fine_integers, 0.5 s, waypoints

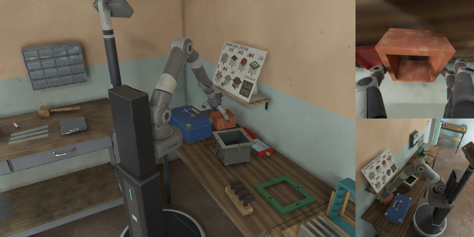R 691 68 113, 42 -22 -88, 47 88 0, 133, tips 0 -80 177, 30 100 174, 0 76 179, -30 99 174. Base. Camera -661 -985 931, 59 67 -45, 73 -68 -5
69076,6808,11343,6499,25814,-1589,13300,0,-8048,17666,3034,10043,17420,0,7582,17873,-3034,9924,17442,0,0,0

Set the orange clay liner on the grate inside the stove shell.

62111,-368,19636,4167,24961,-2190,11852,0,-5153,17994,3034,9842,17513,0,2955,17861,-3034,9425,17676,-5,0,3
